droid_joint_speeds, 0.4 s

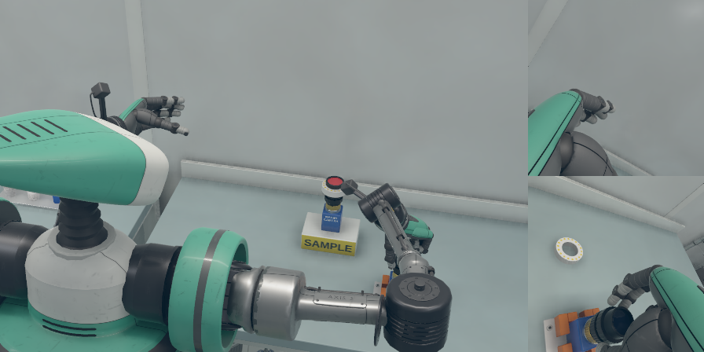R joints 54 95 -55 113 56 -67 68, 452 -496 116, -2 -2 -100, 77 -64 0, 44, tips 14 17 124, 24 76 126, 6 76 126, -10 42 59, -22 40 53. L joints 35 -1 -19 135 14 -81 87, 482 -13 374, 37 -91 -20, -92 -38 -1, 96, tips 15 12 123, 21 -106 124, 4 -106 125, -13 -107 122, -28 -104 102. Torso joints 268. Base. Camera -754 -450 1126, 81 17 -57, 21 -98 1

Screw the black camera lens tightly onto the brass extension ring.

[0.13, 0.16, -0.20, -0.37, 1.45, 0.77, -2.57, 0.48, 0.000, 0.000, 0.000, 0.000, 0.003, 0.000, 0.000, 0.004, 0.000, 0.000, -0.003, 0.011, -0.001, 0.000, 0.008, 0.01, 0.00, 0.00, 0.00, 0.00, -0.01, 0.00, 0.00, 0.000, 0.000, 0.000, 0.000, 0.000, 0.000, 0.000, 0.000, 0.000, 0.000, 0.000, 0.000, 0.000, 0.000, 0.000, -0.002, 0.000, 0.000, 0.000]
